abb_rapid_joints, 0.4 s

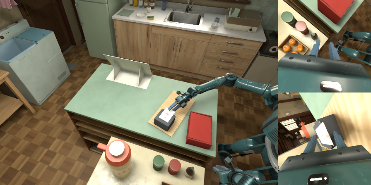R joints 79 29 -90 65 -77 25 -112, 702 -80 955, 60 60 -53, -37 -37 -85, 56. L joints 82 88 -75 119 -67 68 -36, 395 292 1026, 23 -51 -83, -91 -42 0, 30. Torso joints 388. Base. Camera 721 681 1945, 20 -65 -74, -96 -28 -1
T_ROB_R: MoveAbsJ [79.5,29.3,-90.1,64.6,-76.8,24.7,-112.4], vmax, fine, tool0;
T_ROB_R: g_MoveTo 55.7;
T_ROB_L: MoveAbsJ [82.0,87.7,-74.8,119.2,-67.1,68.1,-36.3], vmax, fine, tool0;
T_ROB_L: g_MoveTo 30.5;
Set_torso [388.1];
Set_base [0.0,0.0,0.0];

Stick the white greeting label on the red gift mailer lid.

T_ROB_R: MoveAbsJ [79.9,30.6,-90.6,66.4,-77.4,24.5,-111.2], vmax, fine, tool0;
T_ROB_R: g_MoveTo 37.7;
